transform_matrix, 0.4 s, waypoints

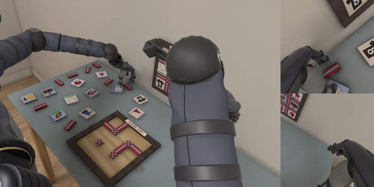R 437 -312 377, 0 0 -100, 100 0 0, 96, tips 15 -12 123, 21 106 124, 4 106 125, -13 107 122, -28 104 102. L 673 275 37, -8 -1 -100, -100 -3 8, 44, tips 15 -16 125, 24 -75 126, 6 -74 126, -10 -40 66, -21 -39 60. Camera 108 -479 721, 52 59 -62, 78 -62 7
right matrix: 0.000 1.000 0.000 0.437 1.000 0.000 0.000 -0.312 0.000 0.000 -1.000 0.377; gripper: 0.096; thumb: 0.015 -0.012 0.123; index: 0.021 0.106 0.124; middle: 0.004 0.106 0.125; ring: -0.013 0.107 0.122; little: -0.028 0.104 0.102
left matrix: 0.035 -0.996 -0.077 0.673 -0.999 -0.035 -0.006 0.275 0.003 0.077 -0.997 0.037; gripper: 0.044; thumb: 0.015 -0.016 0.125; index: 0.024 -0.075 0.126; middle: 0.006 -0.074 0.126; ring: -0.010 -0.040 0.066; little: -0.021 -0.039 0.060

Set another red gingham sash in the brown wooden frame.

right matrix: 0.000 1.000 0.000 0.436 1.000 0.000 0.000 -0.313 0.000 0.000 -1.000 0.377
left matrix: 0.050 -0.998 -0.032 0.685 -0.999 -0.050 0.000 0.271 -0.002 0.032 -0.999 0.039; gripper: 0.035; thumb: 0.015 -0.019 0.124; index: 0.024 -0.071 0.126; middle: 0.006 -0.071 0.126; ring: -0.011 -0.040 0.066; little: -0.021 -0.038 0.060
